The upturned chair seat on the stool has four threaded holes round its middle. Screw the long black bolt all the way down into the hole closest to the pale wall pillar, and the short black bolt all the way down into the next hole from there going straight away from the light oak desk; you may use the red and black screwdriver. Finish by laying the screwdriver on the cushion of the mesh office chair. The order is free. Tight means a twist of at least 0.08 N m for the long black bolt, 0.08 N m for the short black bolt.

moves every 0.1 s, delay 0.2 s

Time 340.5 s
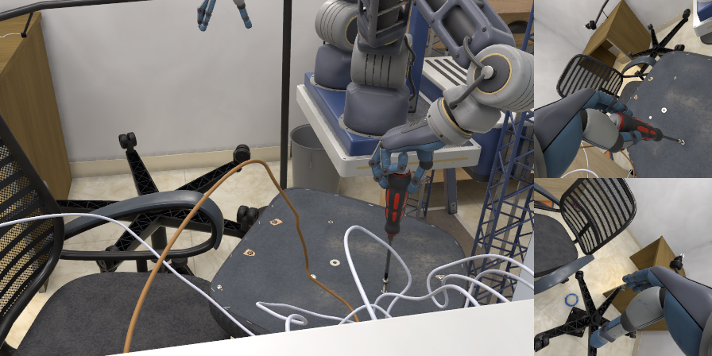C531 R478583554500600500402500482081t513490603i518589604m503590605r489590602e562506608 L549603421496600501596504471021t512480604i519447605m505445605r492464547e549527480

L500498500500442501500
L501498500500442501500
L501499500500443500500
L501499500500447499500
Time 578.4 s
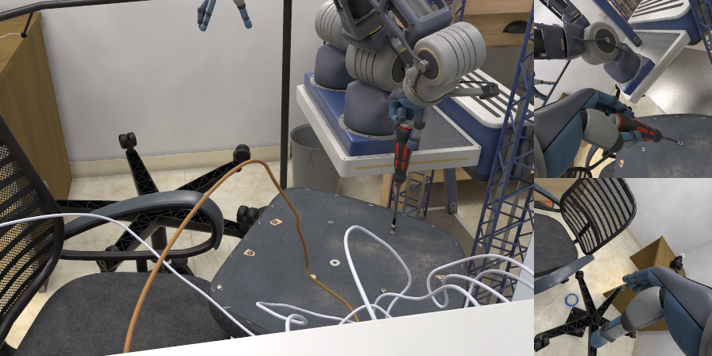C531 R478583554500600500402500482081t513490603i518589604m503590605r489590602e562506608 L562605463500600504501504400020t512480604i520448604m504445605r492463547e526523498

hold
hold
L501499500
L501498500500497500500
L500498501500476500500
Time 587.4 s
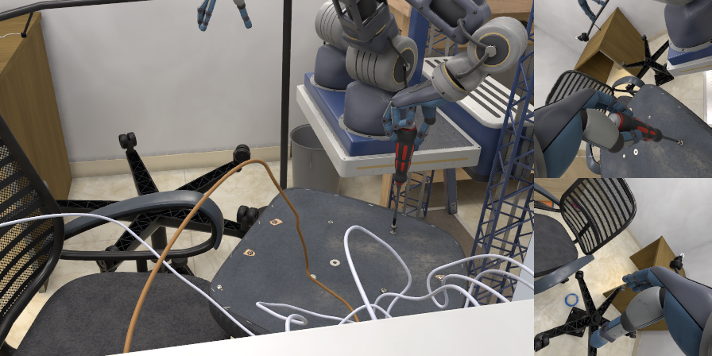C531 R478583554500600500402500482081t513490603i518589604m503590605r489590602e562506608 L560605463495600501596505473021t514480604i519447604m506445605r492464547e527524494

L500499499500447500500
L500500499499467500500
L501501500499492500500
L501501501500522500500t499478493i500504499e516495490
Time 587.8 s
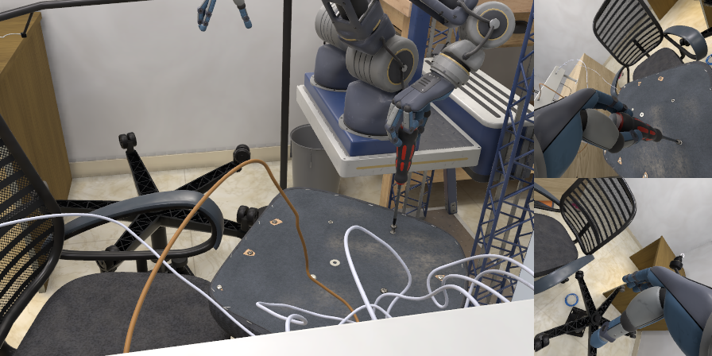C531 R478583554500600500402500482081t513490603i518589604m503590605r489590602e562507608 L560605462496600497586505550021t514480604i519447604m506445605r492464547e518526500

L501500502501546500500e528492483
L502500502500557500500e527495482
L503500501500559500500
L502500501500559500500e509503487
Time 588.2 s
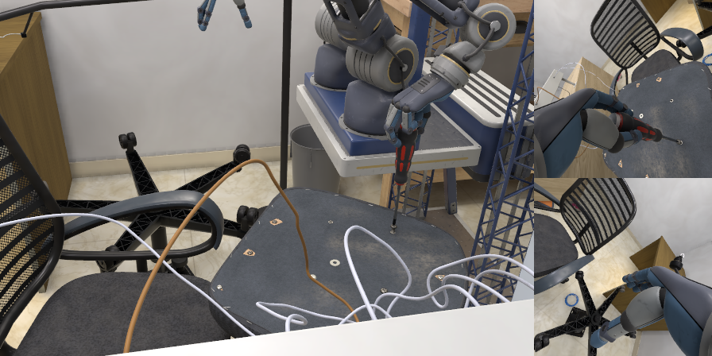C531 R478583554500600500402500482081t513490603i518589604m503590605r489590602e562506608 L560606463496600499599505512021t513480604i520448604m506445605r492464547e526524495

L502500501500558500500
L502500500501558500500
L502500499501558500500e493502504
L502500499500558500500
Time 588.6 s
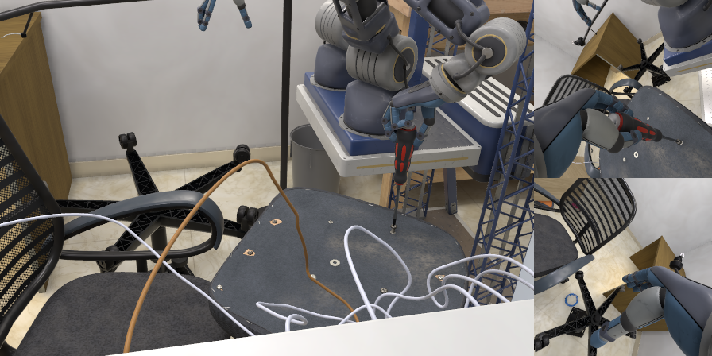C531 R478583554500600500402500482081t513490603i518589604m503590605r489590602e562506608 L561606463496600502572504431021t513480604i520448604m506445605r492464547e528525492

L502500500500554500500
L501500500500534500500
hold
hold
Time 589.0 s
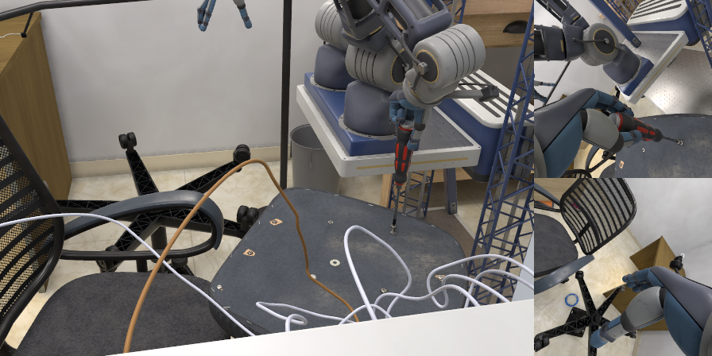C531 R478583554500600500402500482081t513490603i518589604m503590605r489590602e562506608 L562606463499600505499505400021t513480604i520448604m506445605r492464547e526523498

hold
L501499501
L501498501500496500500
L500498501500476500500
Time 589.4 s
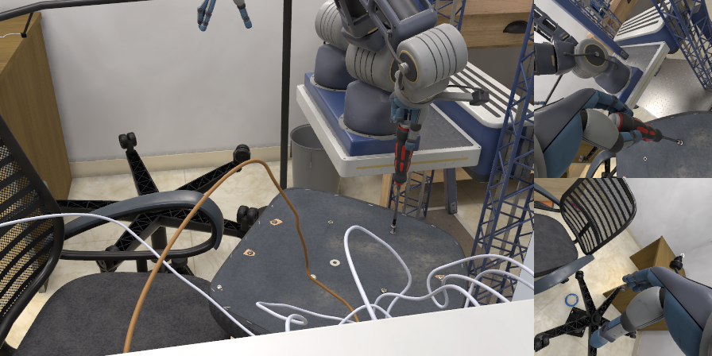C531 R478583554500600500402500482081t513490603i518589604m503590605r489590602e562506608 L562606463500600505496505400021t513480604i520448604m506445605r492464547e526523498

L500498501500454500500
L500499501500444500500e506506485
L500499501500442500500
L500499501499442500500t502478493i499503500m498517492e504499497
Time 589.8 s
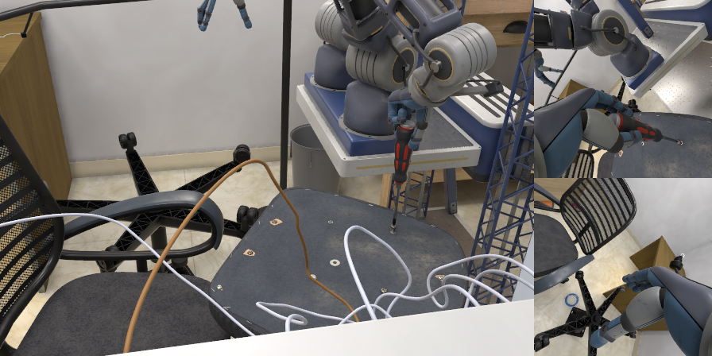C531 R478583554500600500402500482081t513490603i518589604m503590605r489590602e562506608 L561606463498600504550505414021t512480604i520448604m507445605r492464547e528525493

L499498501499442501500
L499499500500443501500e495497509
L499499499500443500500
L500499499500442500500e477503517
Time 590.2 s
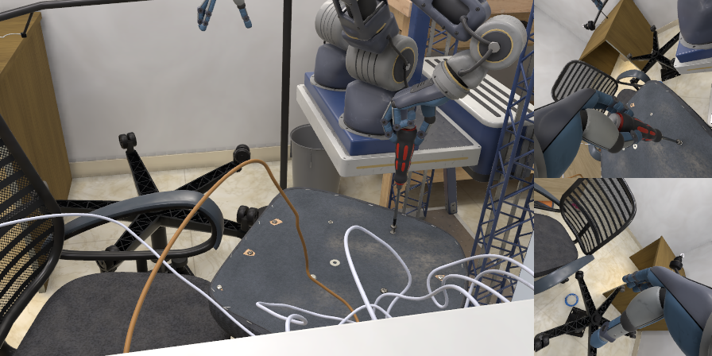C531 R478583554500600500402500482081t513490603i518589604m503590605r489590602e562506608 L560605463495600500598505483021t513480604i520448605m506445605r492464547e528524494

L500499499499446500500
L500500500499467500500
L500501500500493501500e494503500
L501501501501523500500
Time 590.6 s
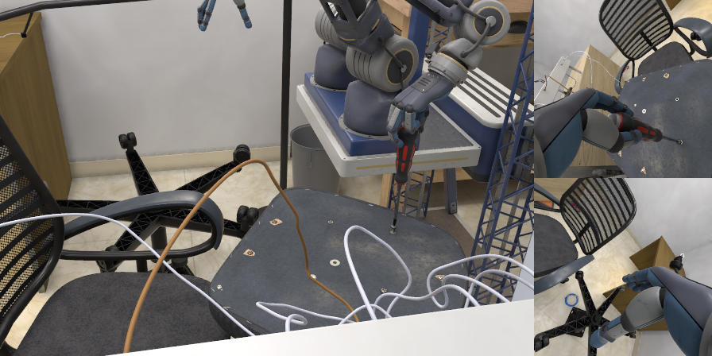C531 R478583554500600500402500482081t513490603i518589604m503590605r489590602e562506608 L560606462497600496585505553021t513480604i520448605m506445605r492464547e518526501

L502501502500546499500e528492484
L502500501500557500500
L502500501500559500500e518501483
L502500501500559500500
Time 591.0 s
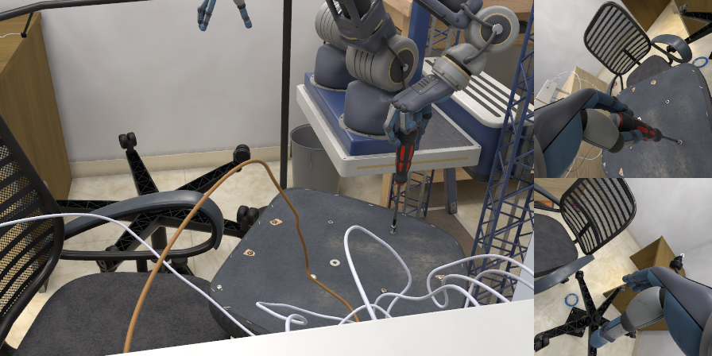C531 R478583554500600500402500482081t513490603i518589604m503590605r489590602e562506608 L560606463496600499600504501021t514480604i520448605m506445605r492464547e527524496

L503500501500559500500
L503500500501559500500e496504497
L502500500501559500500
L501500499500558500500t499478493m499516493
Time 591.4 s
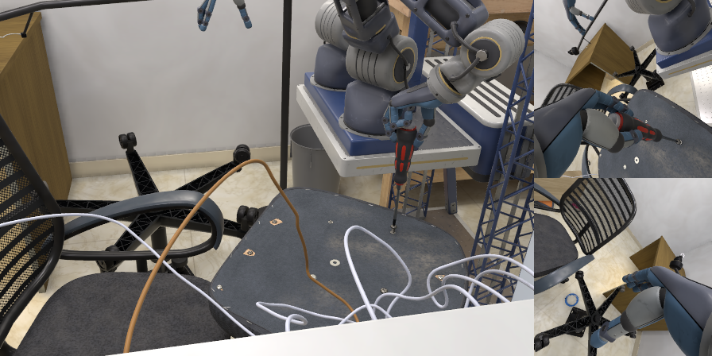C531 R478583554500600500402500482081t513490603i518589604m503590605r489590602e562506608 L561606463497600503564504424021t514480604i520448605m506445605r492464547e528525492

L502500499500554500500
L501499500500534500500
L501498500500509500500
L501498501500478500500
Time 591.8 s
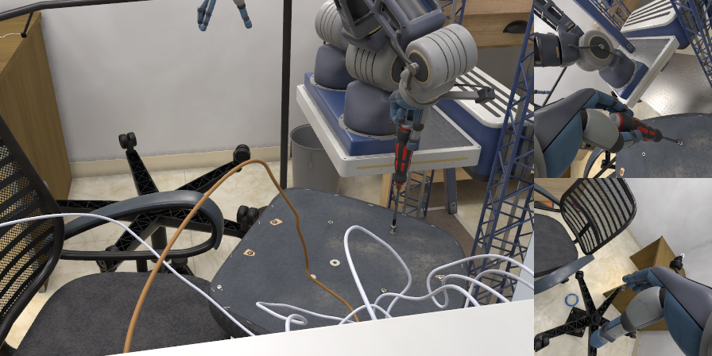C531 R478583554500600500402500482081t513490603i518589604m503590605r489590602e562506608 L562606463500600504497504400021t513480604i520448605m506445605r492464547e526523498

L500498501500453500500e503507484
L500499501500443500500
L499499501500442500500
L499499501499442501500e505499498
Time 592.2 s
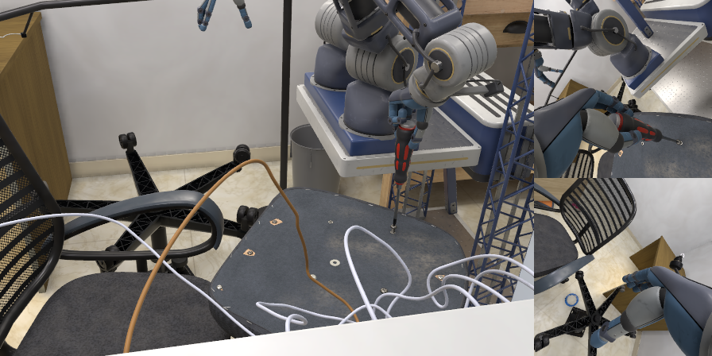C531 R478583554500600500402500482081t513490603i518589604m503590605r489590602e562506608 L561606463498600504551504414021t513480604i520448605m506445605r492464547e527525493

L499499501499443501500
L500499500500443500500
L499498499500442500500e488498514
L499499499500442500500e476504516
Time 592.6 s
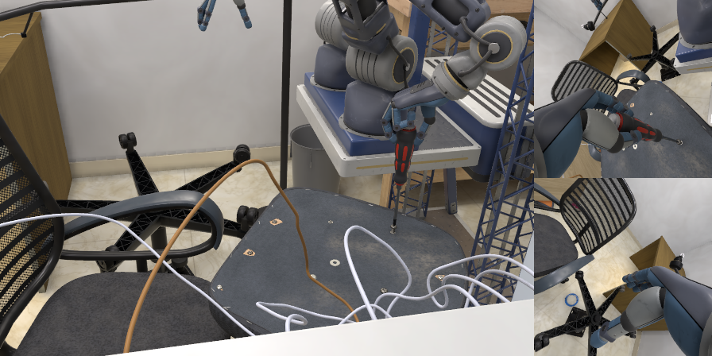C531 R478583554500600500402500482081t513490603i518589604m503590605r489590602e562506608 L561606463496600500598504483021t513480604i520448605m506445605r492464547e528524494

L500499500500447500500e469510516
L501500500499467501500
L501501500499492500500
L501501500500523500500e516494492
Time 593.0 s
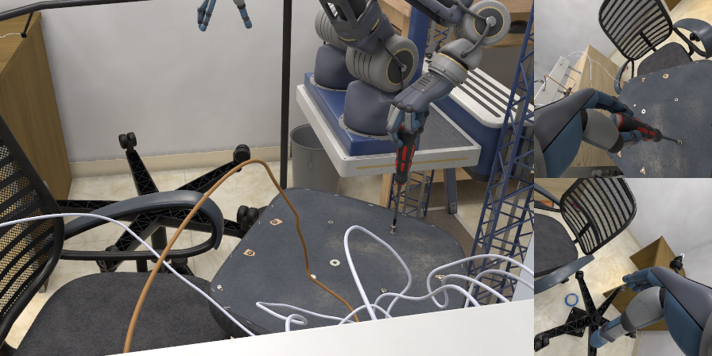C531 R478583554500600500402500482081t513490603i518589604m503590605r489590602e562506608 L560606462496600496585505553021t512480604i520448605m506445605r492464547e518526500

L501500501501547500500
L502500502500557500500e527495482
L502500502500559500500
L502500501500559500500e508504487
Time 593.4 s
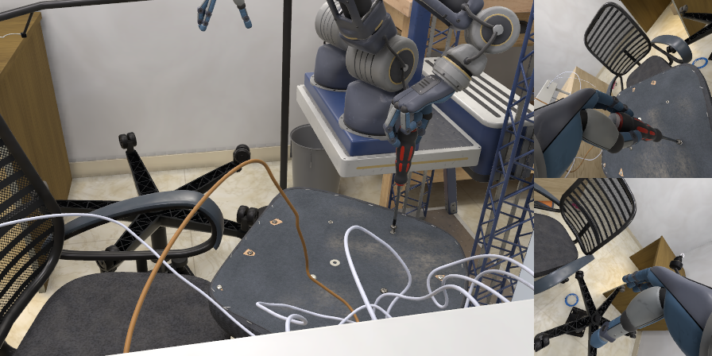C531 R478583554500600500402500482081t513490603i518589604m503590605r489590602e562506608 L560606463495600499600505500021t513480604i520448605m506445605r492464547e527524496

L502500500500559500500
L503500500500558500500
L503500500500558500500e493501504
L502500500500558500500t502478493i500504498m498517492
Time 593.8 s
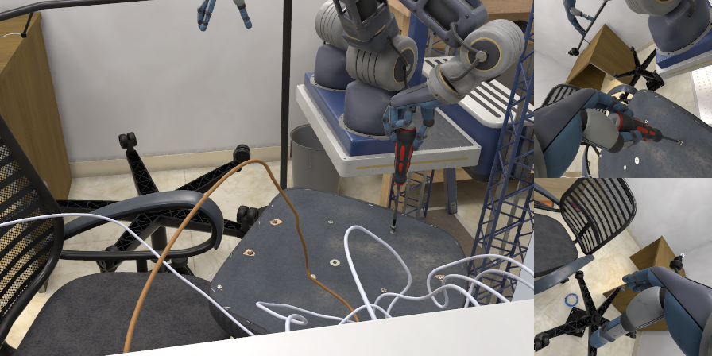C531 R478583554500600500402500482081t513490603i518589604m503590605r489590602e562506608 L561606463497600503564504423021t513480604i520448605m506445605r492464547e529525493

L501500499500554499500
L501500499500534500500
L501500500500512500500
hold
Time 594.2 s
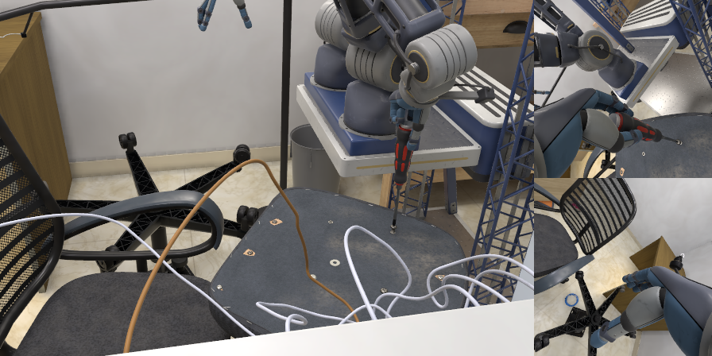C531 R478583554500600500402500482081t513490603i518589604m503590605r489590602e562506608 L562606463499600504497504400020t514479604i520448605m505445605r492464547e525523498

hold
L500499500t499478493m500516493
L500498501500496500500
L500498501500476500500
L501498502500454500500
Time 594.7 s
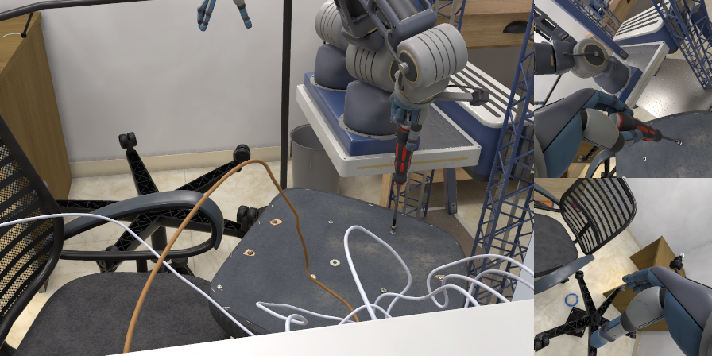C531 R478583554500600500402500482081t513490603i518589604m503590605r489590602e562506608 L561606463500600504496504400020t514479604i520448605m505445605r492464547e525523498

L501499501500444501500
L500499501500442501500e506503490
L499499501500442500500
L499499500500442500500
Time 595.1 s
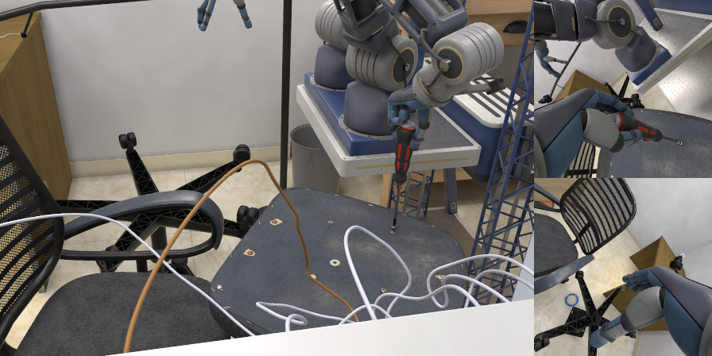C531 R478583554500600500402500482081t513490603i518589604m503590605r489590602e562506608 L561606463497600503559504420020t514479604i520448605m505445605r492464547e528525492

L499499500500442501500e495497509
L499498500500443501500t498479493
L499499499500443500500e477503517
L500499499500446500500
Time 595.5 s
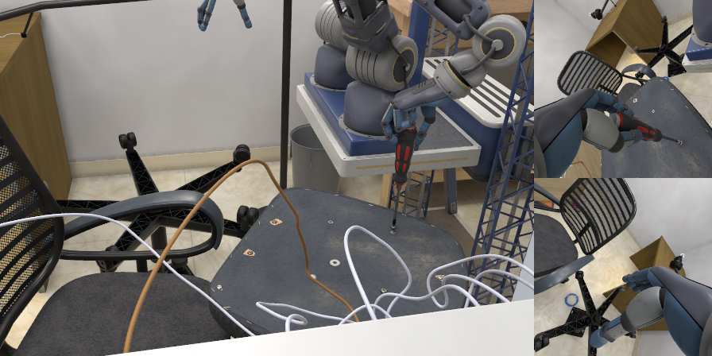C531 R478583554500600500402500482081t513490603i518589604m503590605r489590602e562506608 L560606463495600500600505494020t514479604i520448605m505445605r492464547e526524496

L501500500499467500500
L501501500499493500500
L501501501500523500500e515496489
L501501502501546500500
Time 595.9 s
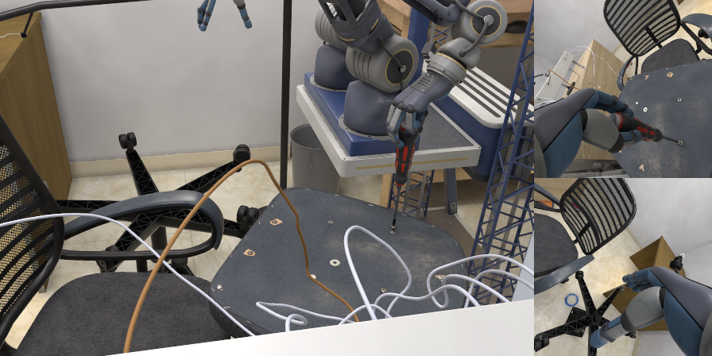C531 R478583554500600500402500482081t513490603i518589604m503590605r489590602e562506608 L560606462496600496585505553020t513479604i520448604m505445605r492463547e518526501

L502501501501557500500e526496481
L502500501500560500500
L502500501500560500500e508504487
L503500501500560500500
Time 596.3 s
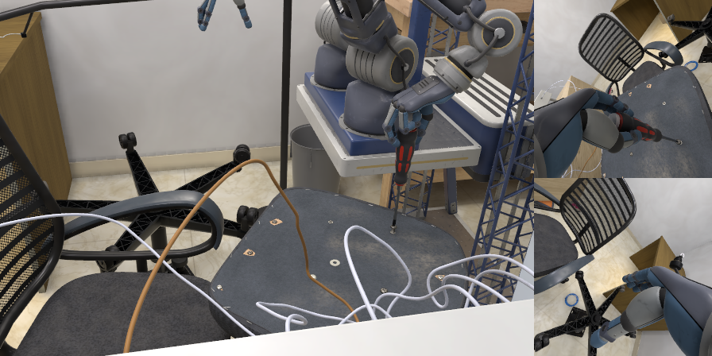C531 R478583554500600500402500482081t513490603i518589604m503590605r489590602e562506608 L560606463496600500599504490020t513479604i520448604m505445605r492463547e528524494

L503500500500559500500
L502500500500559500500e493502504
L502500499501559500500
L502500499501555500500
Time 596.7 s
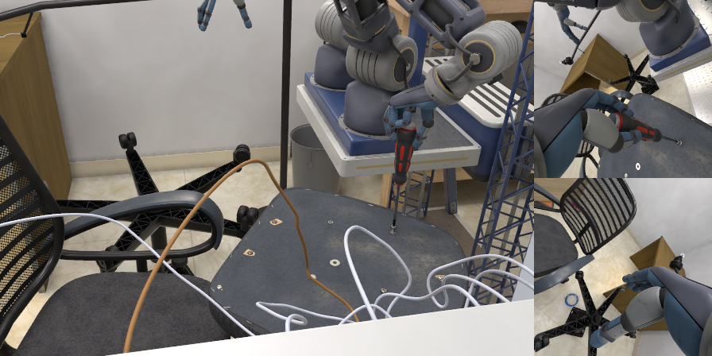C531 R478583554500600500402500482081t513490603i518589604m503590605r489590602e562506608 L561606463497600503556504417020t513479604i520448604m505445605r492463547e527525494

L501499499500535500500
L500498500500509500500
L500498501500478500500
L500499501500453500500
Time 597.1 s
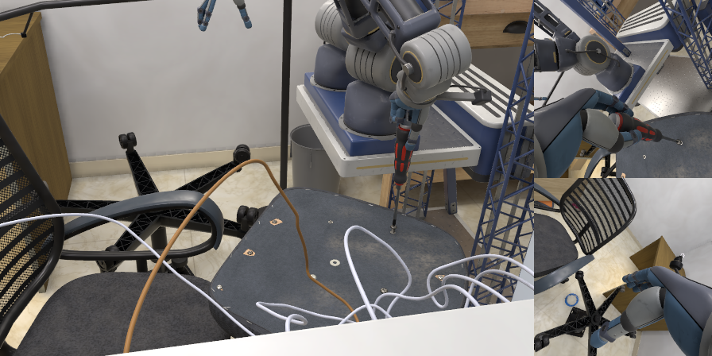C531 R478583554500600500402500482081t513490603i518589604m503590605r489590602e562506608 L562606463500600505496504400020t513479604i520448604m505445605r492463547e526523498

L500499501500443500500
L500499501500442500500e506502491
L500498501499442501500
L499498501499443501500e501497504
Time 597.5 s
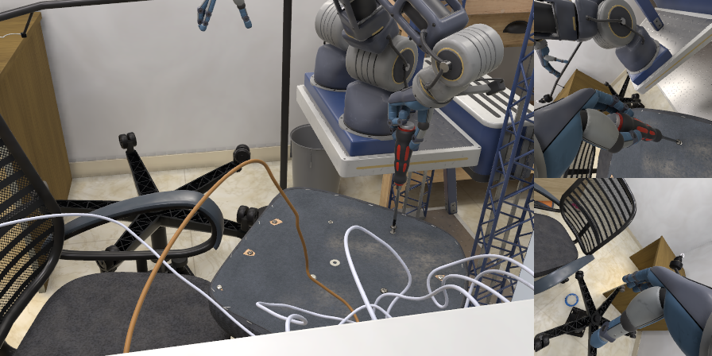C531 R478583554500600500402500482081t513490603i518589604m503590605r489590602e562506608 L561606463497600504560504420020t513479604i520448604m505445605r492463547e528525492

L499499500500443500500
L499499499500443500500e487499513
L500499499500442500500
L500499499500446500500e470508517
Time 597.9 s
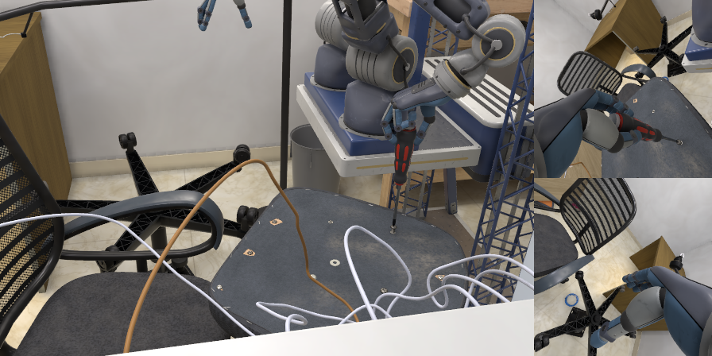C531 R478583554500600500402500482081t513490603i518589604m503590605r489590602e562506608 L560606463496600500600504494020t513479604i520448604m505445605r492463547e526524496

L500500500499467501500
L500501501499493500500
L501501501500523500500e516495491
L502501501501546500500
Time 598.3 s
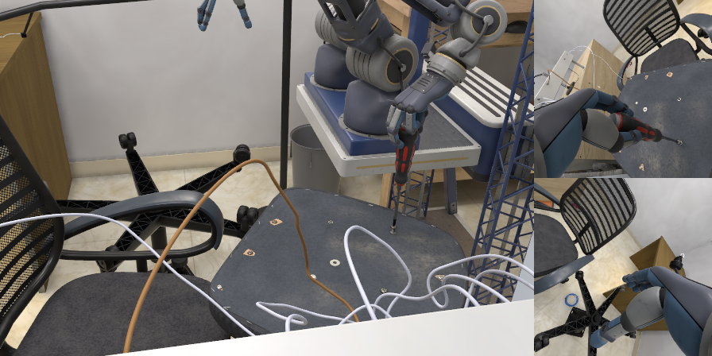C531 R478583554500600500402500482081t513490603i518589604m503590605r489590602e562506608 L560606462496600496585505553020t513479604i520448604m505445605r492463547e518526500

L503500501500557500500e527496482
L502500501500559500500
L502500501500559500500e508504487
L502500501500559500500
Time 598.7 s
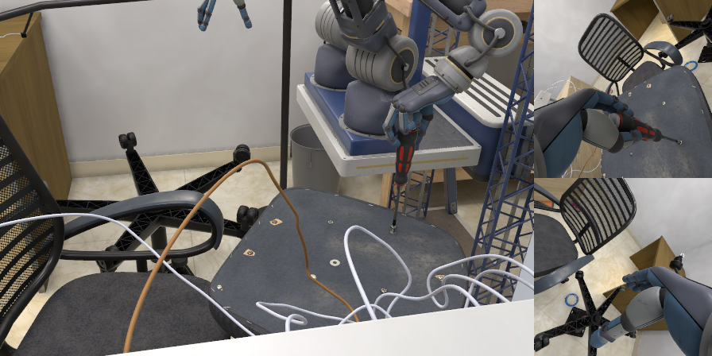C531 R478583554500600500402500482081t513490603i518589604m503590605r489590602e562506608 L560606463496600499599504490020t513479604i520448604m505445605r492463547e528524494

L502500500500559500500
L502500500501559500500e493502504
L502500499501559500500
L502500499500554500500
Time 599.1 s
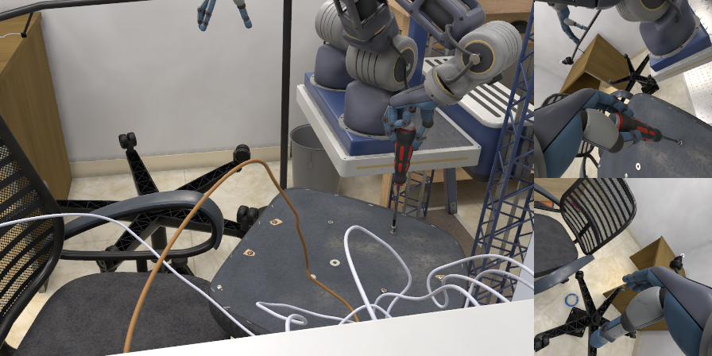C531 R478583554500600500402500482081t513490603i518589604m503590605r489590602e562506608 L561606463497600503556504417020t513479604i520448604m505445605r492463547e528525493

L502500499500534500500
L501500500500512500500
hold
hold
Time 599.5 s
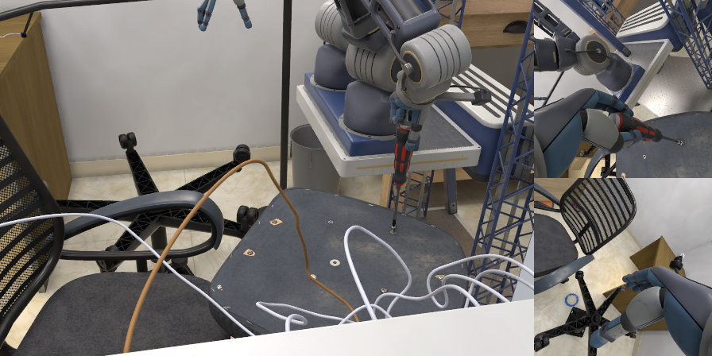C531 R478583554500600500402500482081t513490603i518589604m503590605r489590602e562506608 L562606463500600505496505400020t513479604i520448604m505445605r492463547e526523498

L501499501
L501498501500496500500
L500498501500476500500
L500499501500454500500
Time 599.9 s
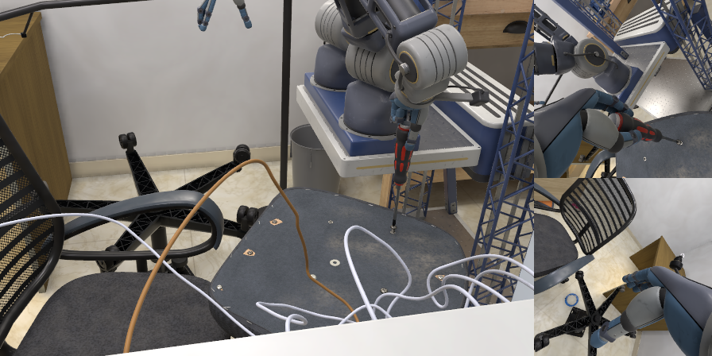C531 R478583554500600500402500482081t513490603i518589604m503590605r489590602e562506608 L562606463500600505498505400020t513479604i520448604m505445605r492463547e526523498

L500499501500444500500e506505485
L500498501499442501500
L499499501499442501500e504499498
L499499501500443501500
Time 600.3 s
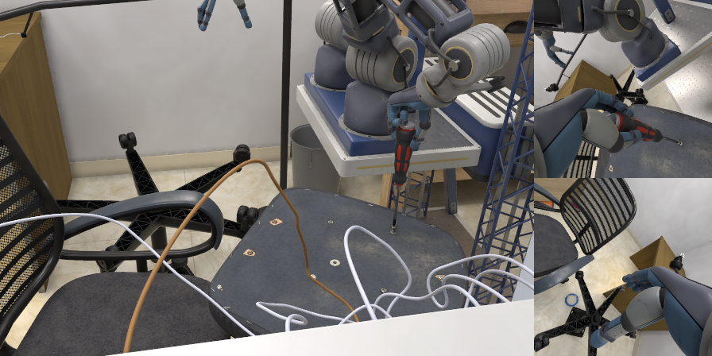C531 R478583554500600500402500482081t513490603i518589604m503590605r489590602e562506608 L561606463497600503568504427020t513479604i520448604m505445605r492463547e529525493

L499499500500443500500e495497509
L499498499500442500500
L499499499500442500500e478502517
L500499499500447500500
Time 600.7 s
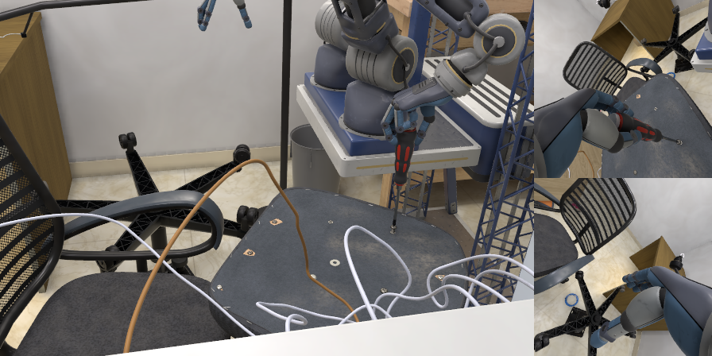C531 R478583554500600500402500482081t513490603i518589604m503590605r489590602e562506608 L560606463496600499600504505020t513479604i520448604m505445605r492463547e526523496

L501500500499467500500e477509510
L501501500499492501500
L501501501500523500500
L501501502501547499500e528492485
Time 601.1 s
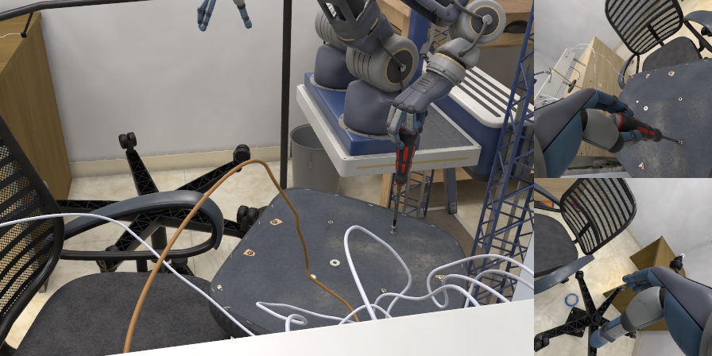C531 R478583554500600500402500482081t513490603i518589604m503590605r489590602e562506608 L560606462496600496585505552020t513479604i520448604m505445605r492463547e518526500

L502500501500557500500
L502500501500559500500e517502483
L502500501500559500500
L502500501501558500500
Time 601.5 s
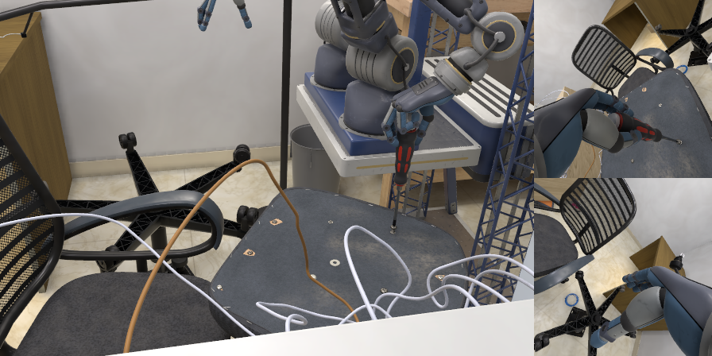C531 R478583554500600500402500482081t513490603i518589604m503590605r489590602e562506608 L560606463496600500597504478020t513479604i520448604m505445605r492463547e528524494

L503500500500558500500e496504497
L503500500500558500500
L502500500501558500500t500479493i498504499m499517491
L501500499500554500500
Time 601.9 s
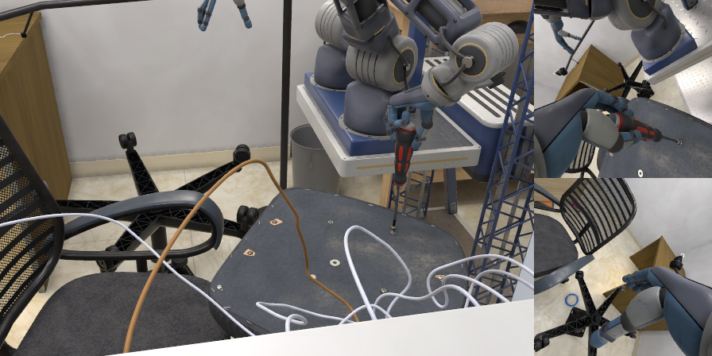C531 R478583554500600500402500482081t513490603i518589604m503590605r489590602e562506608 L561606463498600504546504411020t513479604i520448604m505445605r492463547e527525493

L501499499500534500500
L501498500500508500500
L501498501500477500500
L500499502500453500500
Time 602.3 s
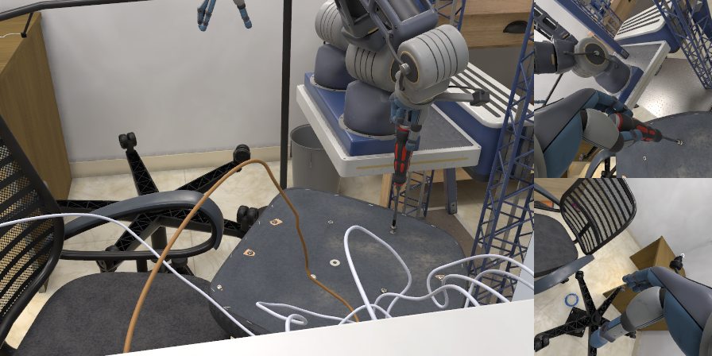C531 R478583554500600500402500482081t513490603i518589604m503590605r489590602e562506608 L562606463500600505497505400020t514479604i519448605m502446604r492463547e526523498

L499499501500443500500t498479493e506506485
L499499501500442501500
L500499501499442501500e504499497
L499498501499442500500
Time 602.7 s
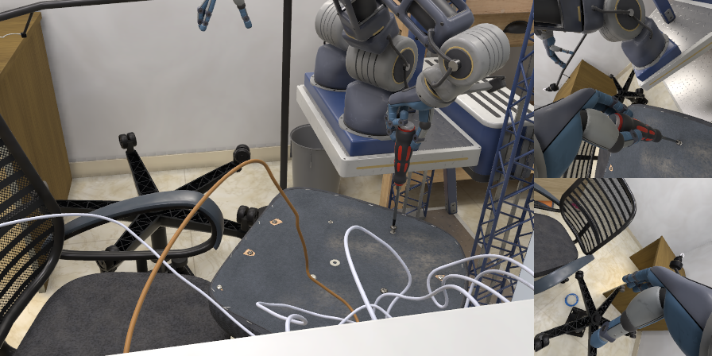C531 R478583554500600500402500482081t513490603i518589604m503590605r489590602e562506608 L561606463497600503568505427020t514479604i519448605m502446604r492463547e528525492

L499499500500443500500t497479493m502517492
L499499499500443501500e489498514
L500499499500443501500e478503516
L500499499500446500500
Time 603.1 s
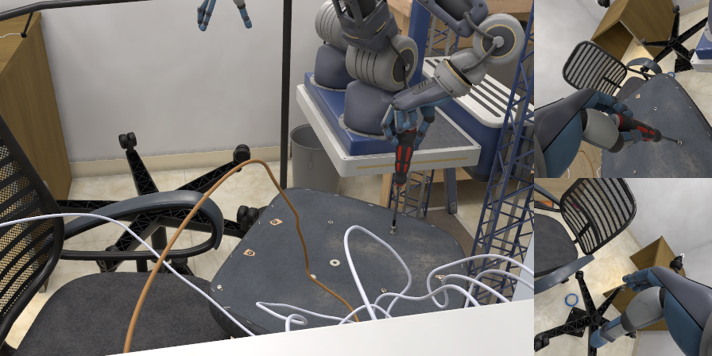C531 R478583554500600500402500482081t513490603i518589604m503590605r489590602e562506608 L560606463496600499600504505020t513479604i519448605m503445605r492463547e526524496

L500500500499466500500
L500501501499493500500e494503501
L501501501500523500500
L502501501501546500500t496479493i500503499m501516492e529492483
